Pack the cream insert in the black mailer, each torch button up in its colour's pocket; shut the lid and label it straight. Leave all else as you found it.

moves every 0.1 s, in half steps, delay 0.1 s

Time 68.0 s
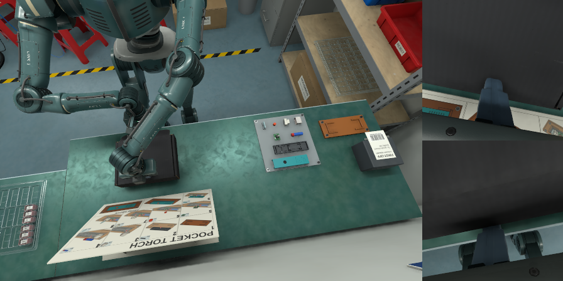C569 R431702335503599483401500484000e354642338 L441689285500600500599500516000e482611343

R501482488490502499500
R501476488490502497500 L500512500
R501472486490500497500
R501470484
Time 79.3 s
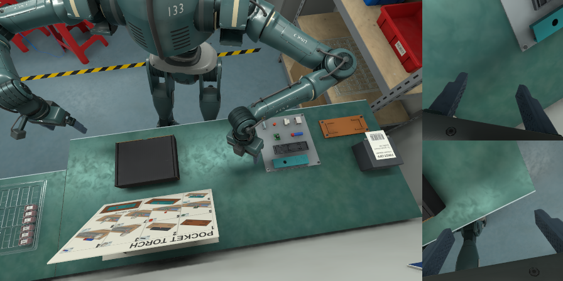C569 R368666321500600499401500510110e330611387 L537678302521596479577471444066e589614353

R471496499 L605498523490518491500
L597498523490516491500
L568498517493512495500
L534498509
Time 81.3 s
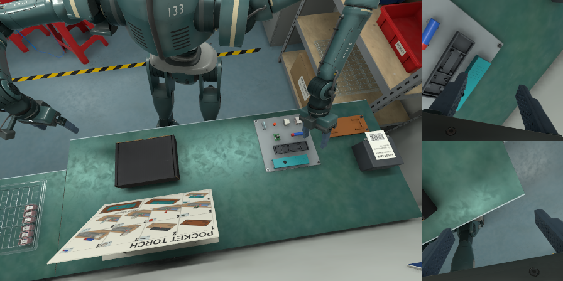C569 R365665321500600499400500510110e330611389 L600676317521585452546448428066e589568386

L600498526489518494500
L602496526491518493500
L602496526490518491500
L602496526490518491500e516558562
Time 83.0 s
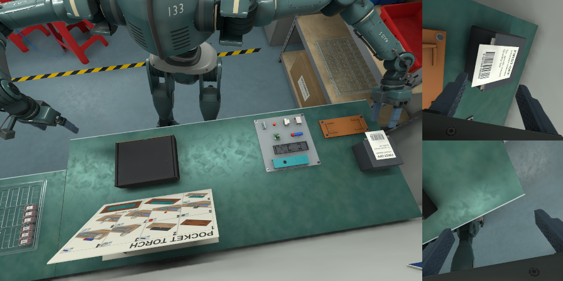C569 R365665321500600499400500510110e330610389 L660675332510571430510430430066e596606406

hold
R498500502
hold
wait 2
L504516487
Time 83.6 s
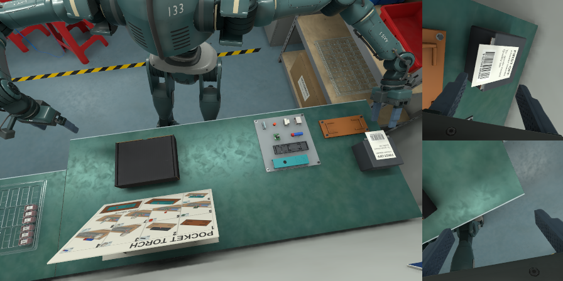C569 R364665321500600499400500510110e330610389 L660675332510571430510429430066e596606406

L506530477500502500500
L507534470
L508530474e505534467
R500500500 L506526475e501534471
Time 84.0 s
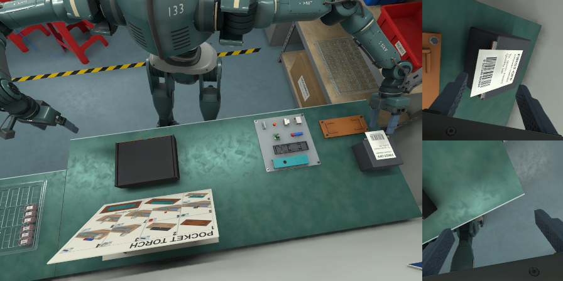C569 R364665321500600499400500510110e330610389 L662681327509571430509429430066e597612399

L504522477e500528476
L502514486500500500500
hold
hold
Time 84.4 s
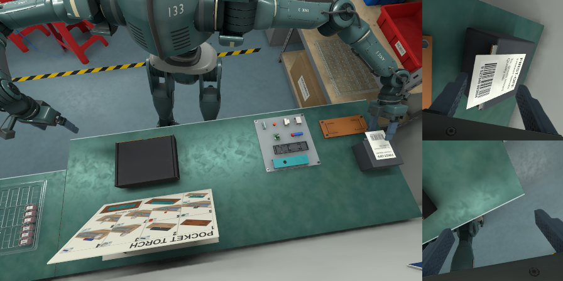C569 R364665321500600499400500510110e330611389 L662684324509571430509429430066e597615395

L500500502500500500460
L500500500500500500460
L500500500500500500460
L500500500500500500460
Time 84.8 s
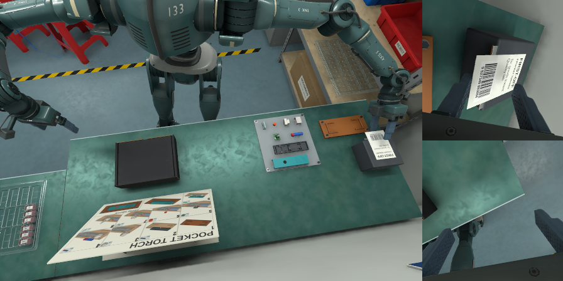C569 R365665321500600499400500510110e330611389 L662684324509571430509429430046e597615396

L500500498500500500460
L500500498500500500463
L499500496
hold
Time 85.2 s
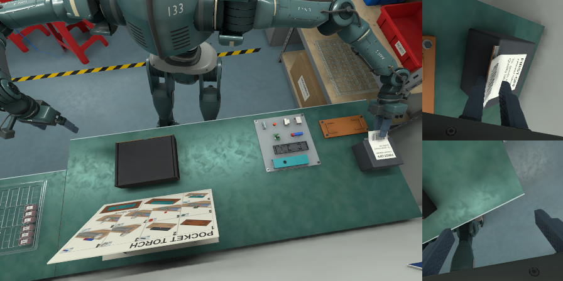C569 R364665322500600499400500510110e330610389 L662684325510571430509430430010e597615396

hold
hold
hold
hold
L499494496
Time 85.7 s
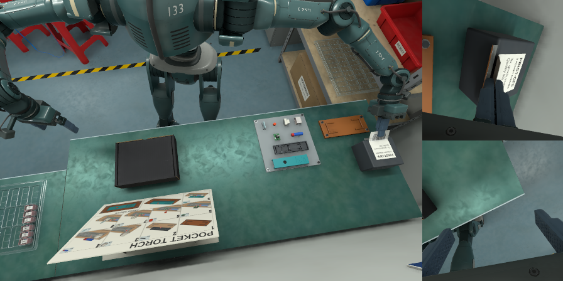C569 R364665322500600499400500510110e330611389 L662684324509571430509429430000e597615396

L501486492
L500476488e502498502
L501472484
L503474481
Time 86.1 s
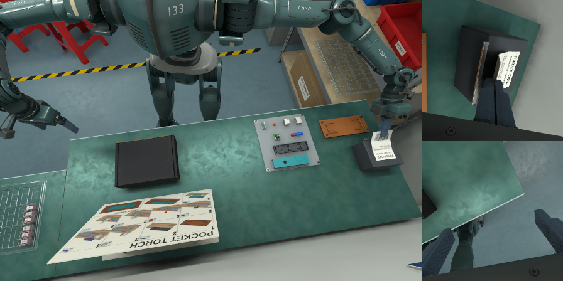C569 R364665321500600499401500510110e330610389 L662680322509571430509429430000e597614396

L504474477
L505478471
L505484467
L505488467
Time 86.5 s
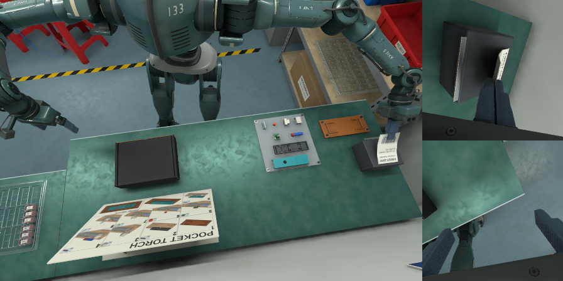C569 R364665321500600499400500510110e330610389 L663675316509571430509429430000e598612391

L503486471
L503476479
L500468490
L499460496
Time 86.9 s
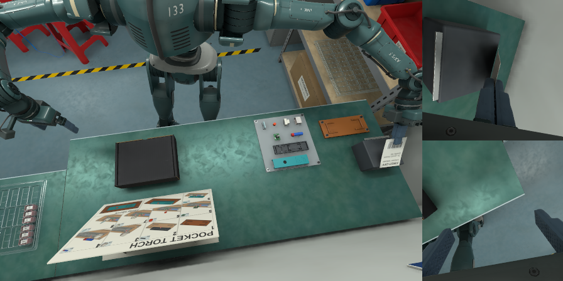C569 R365665321500600499400500510110e330610389 L664670311509571430509429430000e598610388

L500456500
L501452504
L499454506
L501470504
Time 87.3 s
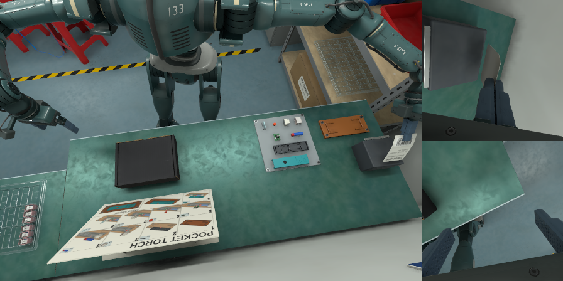C569 R364665321500600499400500510110e330610389 L664660312509571430509429430000e598608392

L500490500
hold
hold
L471500495
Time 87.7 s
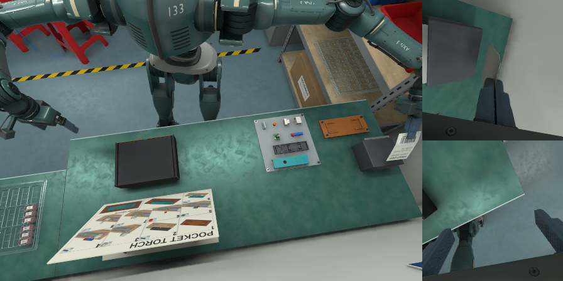C569 R365665321500600499400500510110e330610389 L664659312509571430509429430000e598608393

L441500489502500500500
L417496485504500501500e491488558
L404496481504500501500
L399498480504500501500
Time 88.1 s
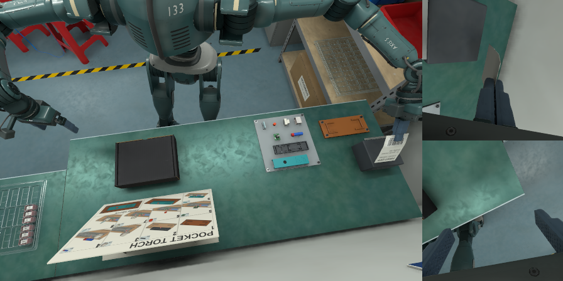C569 R364665321500600499400500510110e330610389 L648659309509572432509431428000e596605404

L393500479506500501500
L393498479
L395498479504500501500e495470509
L395500479505500503500
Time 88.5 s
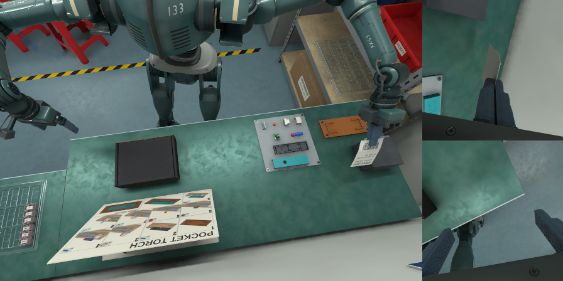C569 R364665321500600499400500510110e330610389 L625658304510575435510434426000e595597408

L393500479504500501500
L395498481504500501500
L395498481505500503500e503494481
L395500481505500503500e506510477
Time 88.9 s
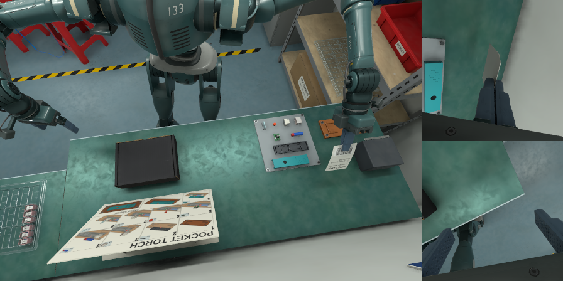C569 R364665321500600499400500510110e330610389 L602658300509577437510437423000e595592406

L397500480504498501500
L397498480504498501500
L397500480504500501500
L398500482504500501500
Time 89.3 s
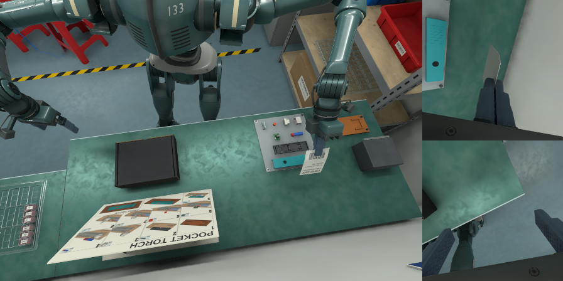C569 R364665321500600499400500510110e330610389 L579658296509580440511439421000e597595398

L396500483504500501500
L396500485504500501500
L394500487
L395498489502500502500
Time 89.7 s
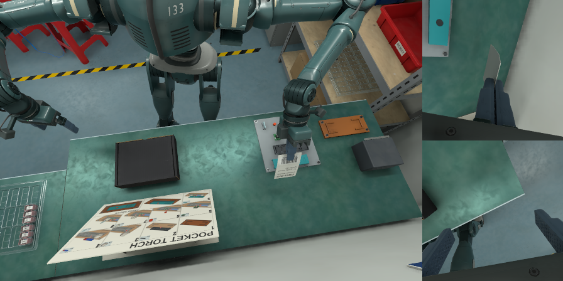C569 R364665321500600499400500510110e330610389 L556658293508581442511442420000e598601383

L393500491
L393500493
L396500495
L396500495e456534392
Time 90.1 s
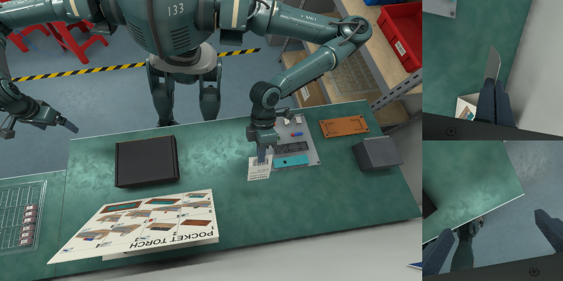C569 R364665321500600499400500510110e330610389 L533658291508582443511442419000e593610361

L394500495e441532388
L394500497
L395504501
L395504503498500500500
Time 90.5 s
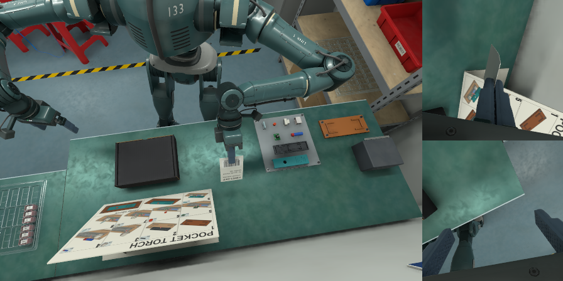C569 R364665321500600499400500510110e330610389 L510658291508582443511442419000e579617338

L393504503
L393504505496500501500e396518424
L394506509496498501500e393492428
L392506512494500499500e390468433
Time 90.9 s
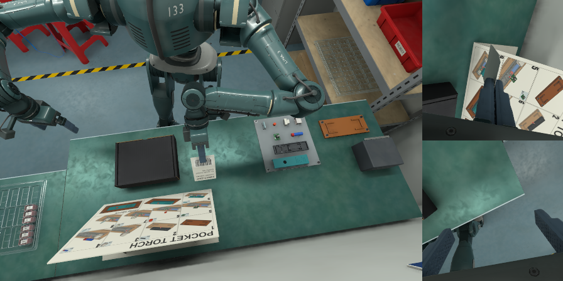C569 R365665321500600499400500510110e330611389 L487659292509580441512440421000e557620321

L393506514494500499500e387456444
L395508515494500499500e379446455
L395510515492500499500e377446468
Re500494498 L397508517492500499500e375446482
